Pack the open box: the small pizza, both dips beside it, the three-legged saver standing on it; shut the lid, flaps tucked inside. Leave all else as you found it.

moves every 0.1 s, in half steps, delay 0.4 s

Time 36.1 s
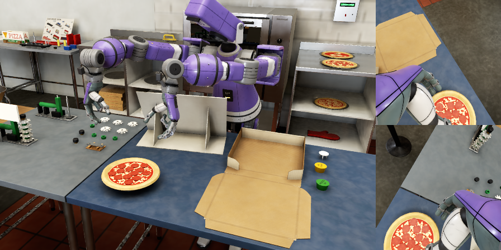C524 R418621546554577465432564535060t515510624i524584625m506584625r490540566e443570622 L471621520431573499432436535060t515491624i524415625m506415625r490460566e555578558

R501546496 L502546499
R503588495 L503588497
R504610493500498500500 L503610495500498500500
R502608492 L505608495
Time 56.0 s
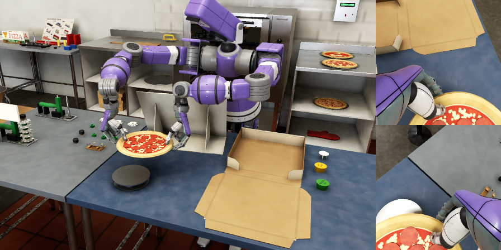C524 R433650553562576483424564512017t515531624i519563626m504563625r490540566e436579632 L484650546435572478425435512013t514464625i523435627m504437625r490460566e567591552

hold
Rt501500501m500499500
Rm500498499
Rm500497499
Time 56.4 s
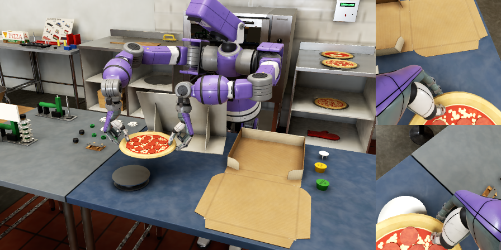C524 R436650553562576484424564511016t514532624i519563626m504563625r490540566e437579631 L486650546435572477424436511013t514464625i523435627m504437625r490460566e568592553

Rt501501500 Lt500503500
Rt501500499 Lt500503499m500503499
Rt500497499 Lm500504499
Rt500498499 Lt500503500
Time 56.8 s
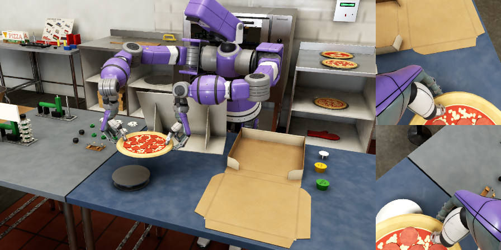C524 R434650554562576483424564512016t515531625i519563626m504563626r490540566e436579632 L484650546435573478424436512013t514464625i523435627m504437626r490460566e566592552

Rm500499499 Lt500501500
Rt500501499m500500499 L500500500t501499500m501500500
Rt501503500m500501500
Rt501504501m500502501
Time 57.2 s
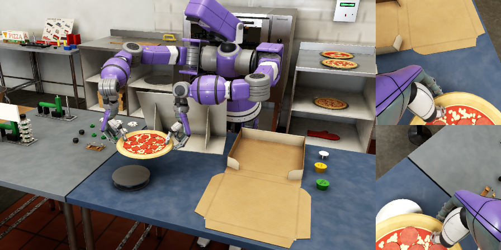C524 R433650553562576483424564512016t515531625i519563626m504562625r490540566e436579632 L484650546435573478424436512015t514466624i522436626m504438625r490460566e567592552

Rt500502501
Rt500502501i501497500m500501501
Rt500504500i501496499
Rt500505500i501495499m500499500
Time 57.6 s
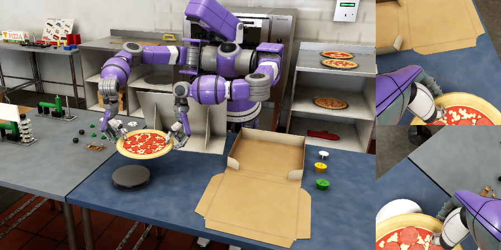C524 R434650553562576483424564512017t515530624i519563626m504562625r490540566e436579632 L484650546435573478424436512015t515467624i522437626m505439625r490460566e567592552

Rt500508498
Rt500508498i501494499m500497499
Rt499506498m500496498 Lt500498501m499499500
hold
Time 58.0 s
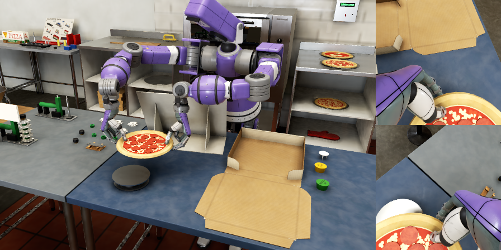C524 R434650553562576483424564512017t515532625i520564626m504564626r490540566e436579632 L484650546435573478424436512015t515467624i522437626m505439625r490460566e567592552

Lt500497501
Lt501496500m499500499
Lt501496499
Lt500502500m500502499
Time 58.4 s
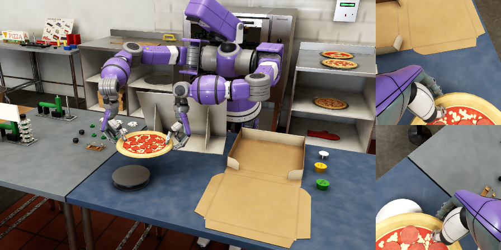C524 R434650553562576483424564512015t516534625i522565627m504564626r490540566e436579632 L484650546435573478424436512015t515467624i522437626m505438625r490460566e567592552

hold
hold
Lt500498499m501501501
Lt500498499m501502501
